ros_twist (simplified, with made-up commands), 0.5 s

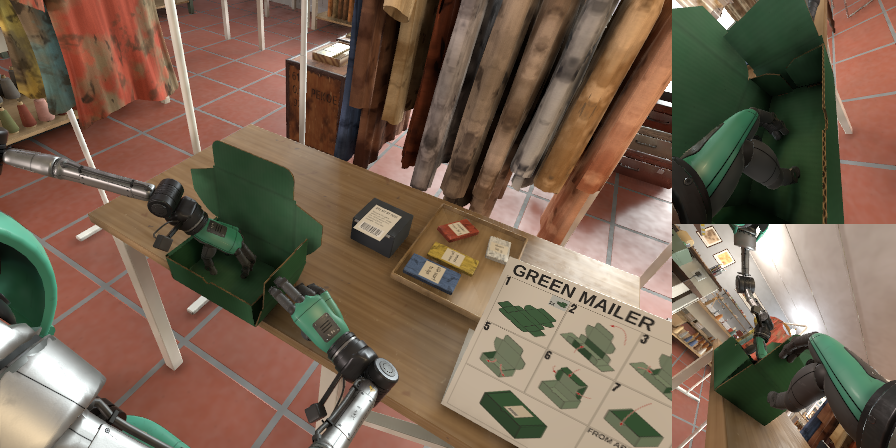R 404 -260 100, 41 79 -45, -7 52 85, 56, tips 15 11 125, 24 82 125, 6 84 125, -10 40 66, -22 39 60. L 456 -62 17, 0 0 -100, -50 86 0, 53, tips 15 -13 124, 23 -81 125, 6 -81 125, -9 -41 65, -22 -39 58. Base. Camera 26 -529 714, 68 32 -66, 49 -87 7

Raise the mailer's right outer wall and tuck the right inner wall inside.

right_twist: {linear: {x: 0.037, y: 0.028, z: 0.003}, angular: {x: 0.01, y: 0.52, z: 0.08}}
right_gripper: {position: 0.078}
right_thumb: {thumb_x: 0.000, thumb_y: -0.020, thumb_z: 0.000}
right_index: {index_x: 0.000, index_y: 0.029, index_z: -0.001}
right_middle: {middle_x: 0.000, middle_y: 0.018, middle_z: 0.001}
right_ring: {ring_x: 0.000, ring_y: 0.000, ring_z: 0.000}
right_little: {little_x: 0.000, little_y: 0.000, little_z: 0.000}
left_twist: {linear: {x: 0.000, y: 0.000, z: 0.000}, angular: {x: 0.00, y: 0.00, z: 0.00}}
left_gripper: {position: 0.055}
left_thumb: {thumb_x: 0.000, thumb_y: 0.000, thumb_z: 0.000}
left_index: {index_x: 0.000, index_y: 0.000, index_z: 0.000}
left_middle: {middle_x: 0.000, middle_y: 0.000, middle_z: 0.000}
left_ring: {ring_x: 0.000, ring_y: 0.000, ring_z: 0.000}
left_little: {little_x: 0.000, little_y: 0.000, little_z: 0.000}
cmd_vel: {linear: {x: 0.000, y: 0.000}, angular: {z: 0.000}}
